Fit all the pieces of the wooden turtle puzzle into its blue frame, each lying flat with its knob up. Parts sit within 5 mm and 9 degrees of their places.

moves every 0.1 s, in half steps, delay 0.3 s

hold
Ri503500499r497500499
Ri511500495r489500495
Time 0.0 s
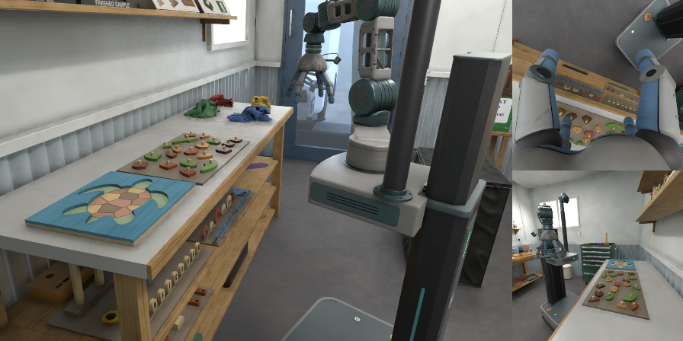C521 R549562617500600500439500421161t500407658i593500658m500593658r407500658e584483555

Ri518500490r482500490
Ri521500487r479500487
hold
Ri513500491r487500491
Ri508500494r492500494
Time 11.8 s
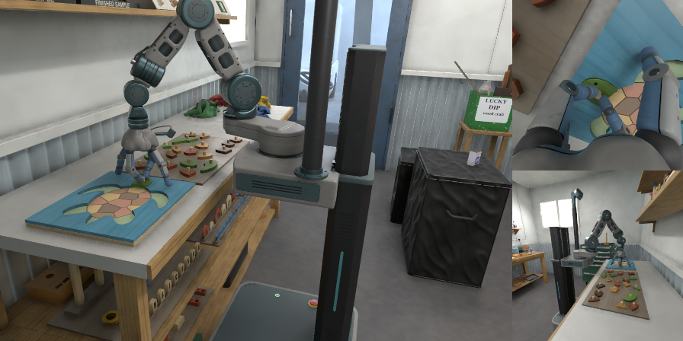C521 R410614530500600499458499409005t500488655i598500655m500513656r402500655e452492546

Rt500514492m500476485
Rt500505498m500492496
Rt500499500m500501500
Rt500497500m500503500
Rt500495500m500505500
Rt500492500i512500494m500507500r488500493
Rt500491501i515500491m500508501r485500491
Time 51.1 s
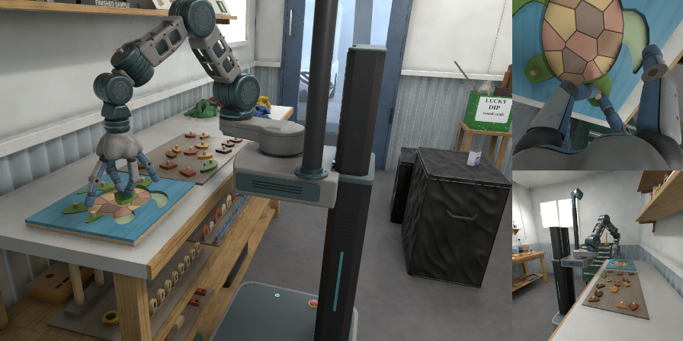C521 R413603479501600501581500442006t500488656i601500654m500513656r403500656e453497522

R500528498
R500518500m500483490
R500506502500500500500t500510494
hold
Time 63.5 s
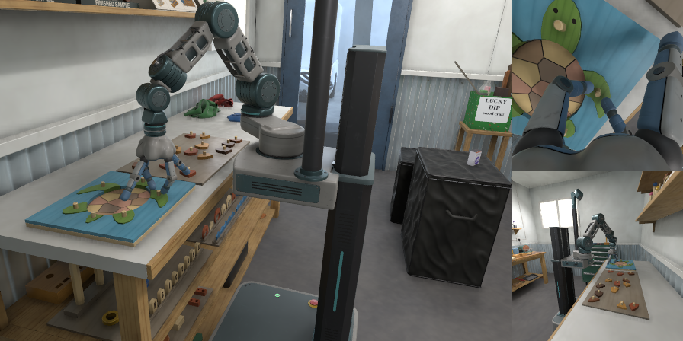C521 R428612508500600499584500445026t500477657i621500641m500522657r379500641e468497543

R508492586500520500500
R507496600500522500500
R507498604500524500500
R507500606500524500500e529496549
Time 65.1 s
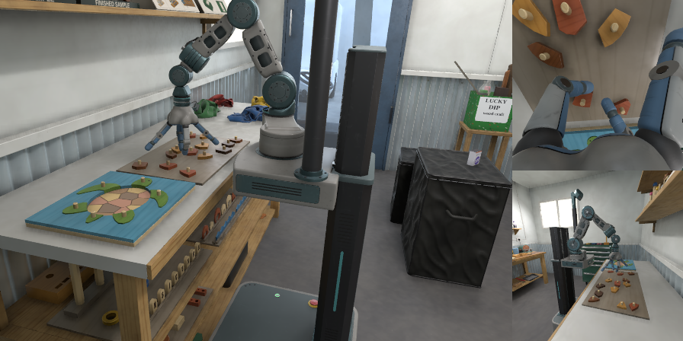C521 R434607587499600499535499406026t500477657i624500638m500523657r376500638e486492581

R507500606500524500500
R509500606502526500500
R507500604502524500500
R507500604502524500500
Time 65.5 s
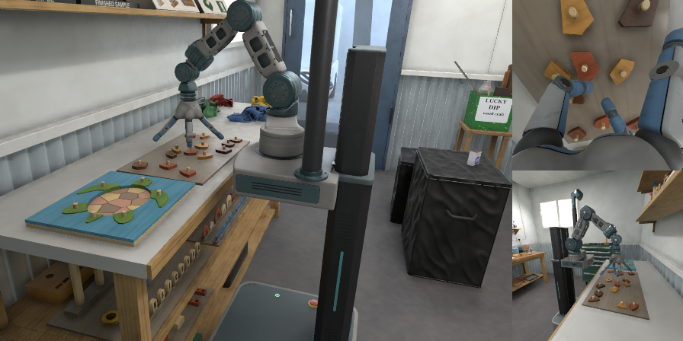C521 R435607607500600499519499402026t500477657i624500638m500523657r376500638e487495588

R509500604502524500500
R507500604500524500500
R507500604500524500500
R507500604502524500500
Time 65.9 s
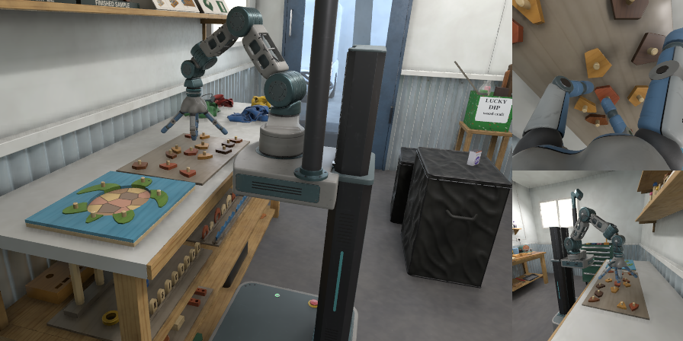C521 R437607629500600500501500400026t500477657i624500638m500523657r376500638e486499598

R507500598502524500500
R505500590502522500500
R504502572502516500500e495538536
R505504552502512500500
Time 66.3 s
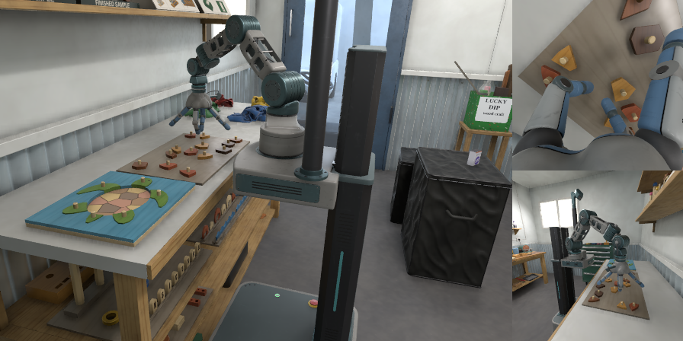C521 R439607655500600499481499402026t500477657i624500638m500523657r376500638e483508612

R503508532502508500500
R500512518
R498516506
R500516500
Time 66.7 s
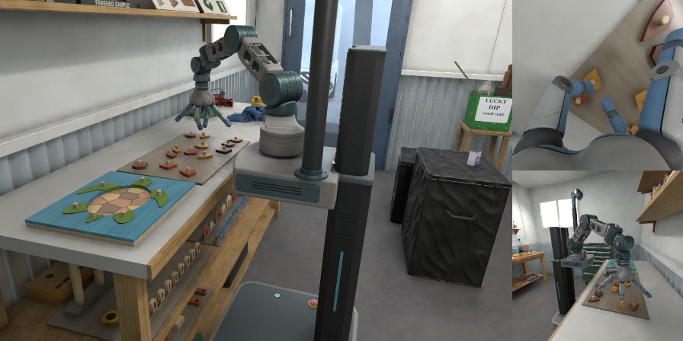C521 R440608668500600500470500404026t500477657i624500638m500523657r376500638e482514617

R500510498
hold
R500500500
hold
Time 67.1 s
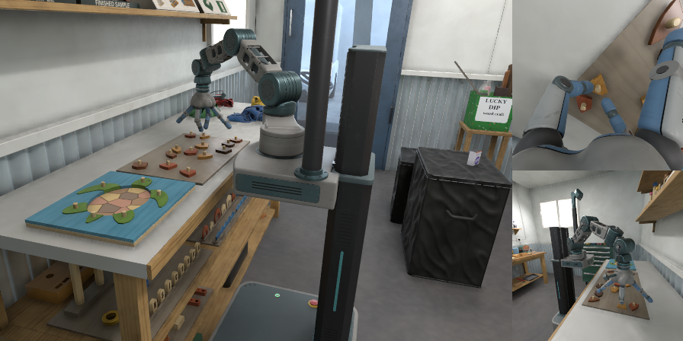C521 R440611670500600500469500405026t500477657i624500638m500523657r376500638e481516619

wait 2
R500514500t500505500m500496500
R500528500
R500524500t500505500m500496500
R500512500t500505500m500496500
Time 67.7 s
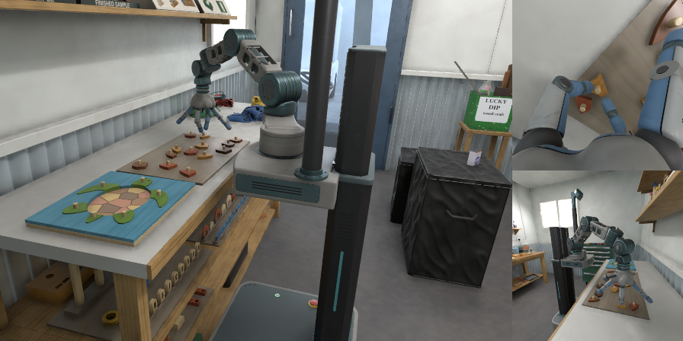C521 R440611670500600500469500405026t500477657i624500638m500523657r376500638e481516619

Rt500504500m500496500
Rm500496500
Rt500503498m500495498
R500496500t500511494i498500502m500484491r502500502
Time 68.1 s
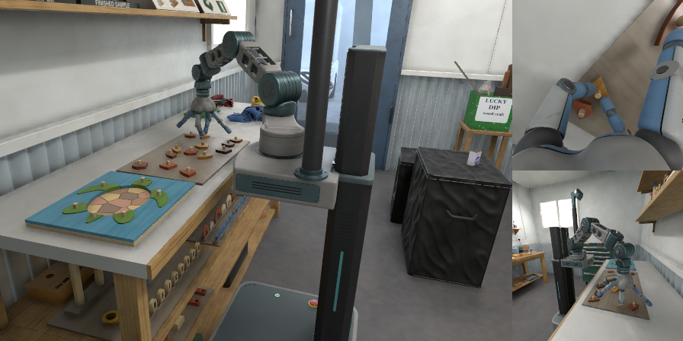C521 R440616670500600500469500405015t500484657i624500638m500518657r376500638e481518620

R500486500t500503499i499500500m500496498r500500499
R500474498t500508496i498500502m500487493r502500502
R498464490500502500500t500516491i495500504m500476485r505500504
R497462478500506500500t500520487i493500506m500470479r507500506
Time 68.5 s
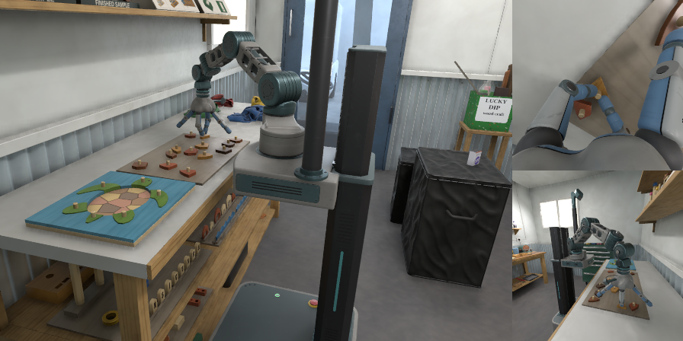C521 R440615670500600500469500405008t500487656i624500638m500514656r376500639e481518620

R493466456500512500500t500519488i493500506m500471480r507500506
R492474434498518500500t500518489i493500505m500472481r507500505
R488484412498524500500i493500505r507500505
R485492400500528500500i493500505r507500505
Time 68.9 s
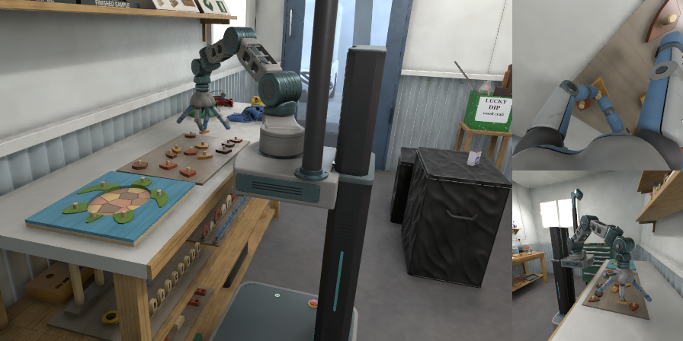C521 R440609668500600500467500406006t500489656i619500642m500513656r381500642e482513617

R485498392500528500500i493500505r507500505
R485500392498528500500i493500505r507500505e505472450
R485500392498528500500i496500502r505500503
R485500392498530498500i500500499r501500500
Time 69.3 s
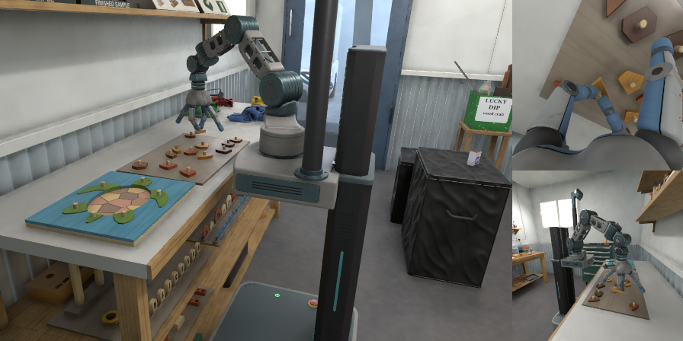C521 R437605648500600501449501414005t500489656i610500649m500513656r389500649e484502604

R483500391498530498500i503500498r498500499
R483500391498528500500t500517490i502500499r501500500
R485498392498528500500i495500503r503500502
R485498392498530500500i497500502r502500501
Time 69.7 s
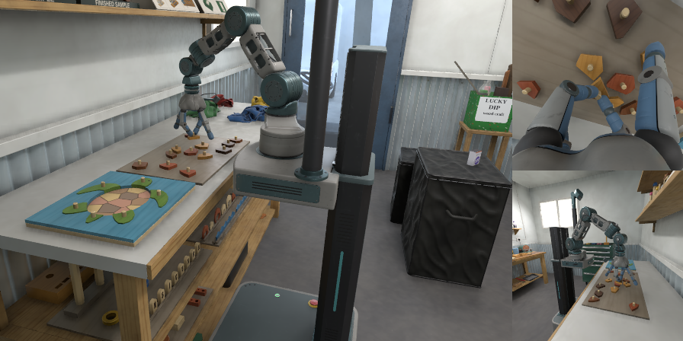C521 R434605627500600501434500425005t500489656i606500652m500513656r395500653e484497596

R483500391498530500500i499500500r502500501
R483500391498528500500i500500499
R483500393500528500500
R485500394500530500500i496500502r502500501e489498460
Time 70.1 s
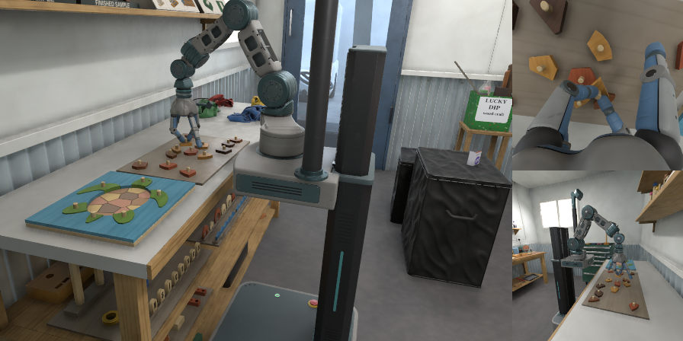C521 R430605601500600500417500444005t500489656i604500653m500513656r396500653e482492583

R485500392498530500500i493500503m500473482r502500501
R485500392498530500500r502500501
R483500391498530500500i495500502r502500501
R483500391498528500500
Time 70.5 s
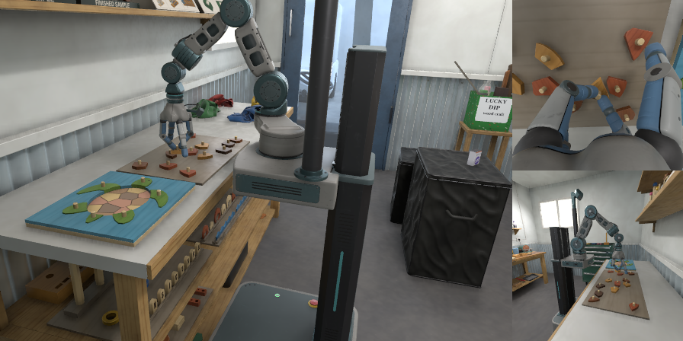C521 R427605577500600501407500463005t500489656i603500653m500513656r398500654e480491574

R485500392500528500500
R483500391500530500500
R483500391498530500500
R485500394498530500500
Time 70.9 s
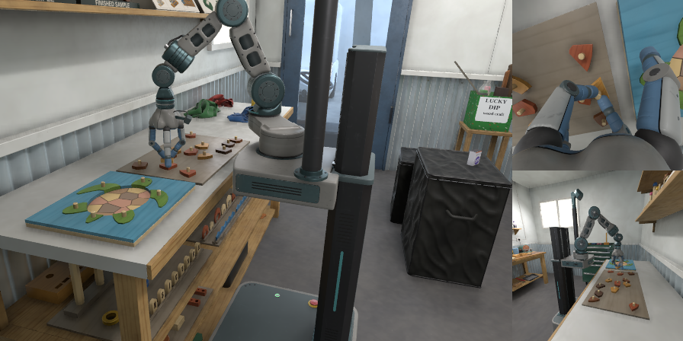C521 R424605557500600500402500481005t500489656i598500655m500513656r399500655e476490567

R485500392498528500500e473512451
R485500392500528500500e471518447
R485500394500530500500
R485500394498530500500
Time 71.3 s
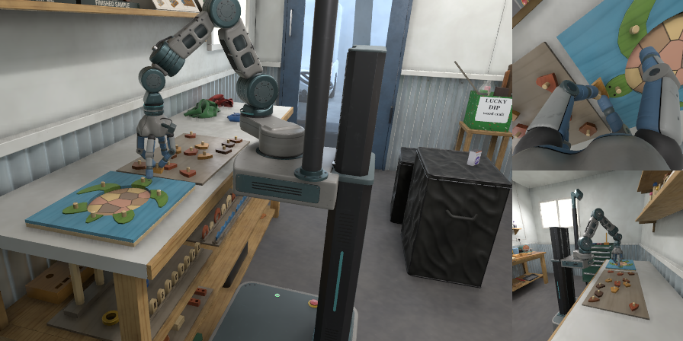C521 R420605531500600500400500506005t500489656i597500655m500513656r400500655e467492553

R485500398498528502500
R487500408500524502500
R490502426500520500500
R492506446498514500500
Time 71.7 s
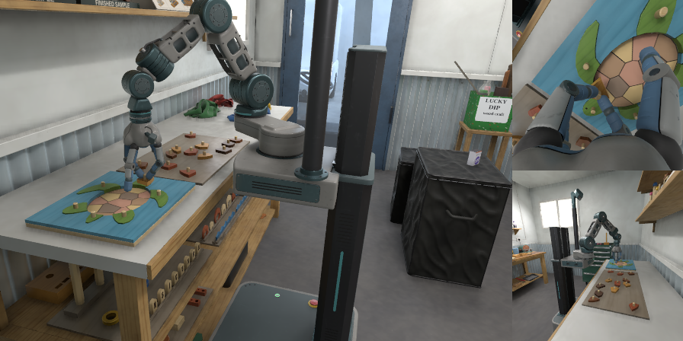C521 R417605510501600500403500525005t500489656i597500655m500513656r400500655e462495544

R495512468498508500500
R496516484498504502500
R498520494
R500520500500500500500
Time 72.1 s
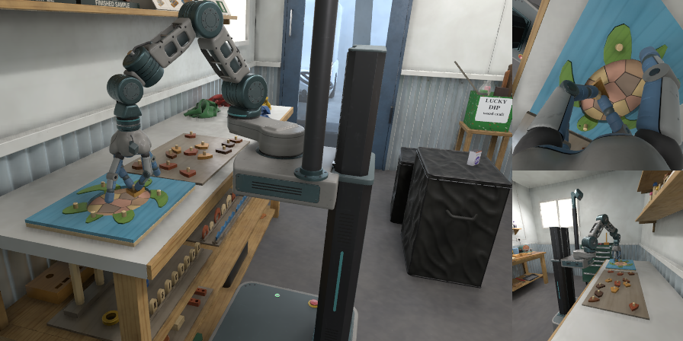C521 R415606493500600500408500540005t500489656i597500655m500513656r400500655e457499532

R500514502
hold
hold
hold
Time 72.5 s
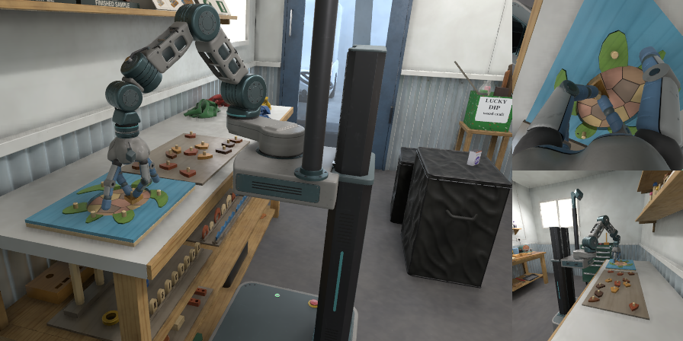C521 R414610491500600500409500541005t500489656i597500655m500513656r400500655e455500531

R502502500500506500500
R504506500500512502500
R502506500500510502500
R500504500500504500500
